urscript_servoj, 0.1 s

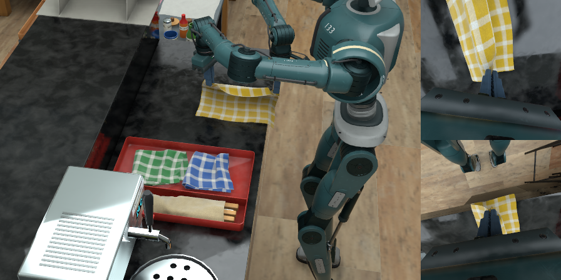R joints 93 9 -95 122 90 -84 113, 260 25 91, 0 0 -100, 0 100 0, 3. L joints 98 13 -104 78 106 -83 35, 485 29 99, -10 1 -99, 45 89 -4, 3. Torso joints 490. Base. Camera 247 1701 1359, 10 -73 -67, -99 -15 1
servoj([1.6205, 0.1579, -1.6615, 2.1362, 1.5626, -1.4720, 1.9769]) # right
rq_move(249) # right
servoj([1.7176, 0.2344, -1.8183, 1.3660, 1.8451, -1.4476, 0.6143]) # left
rq_move(249) # left
set_torso([0.490])
set_base([0.000, 0.000, 0.0000])

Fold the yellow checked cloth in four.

servoj([1.6066, 0.1260, -1.6746, 2.1058, 1.5439, -1.4635, 1.9799]) # right
rq_move(246) # right
servoj([1.7043, 0.2641, -1.8269, 1.3868, 1.8283, -1.4342, 0.6059]) # left
rq_move(246) # left
set_base([0.000, 0.000, -0.0001])
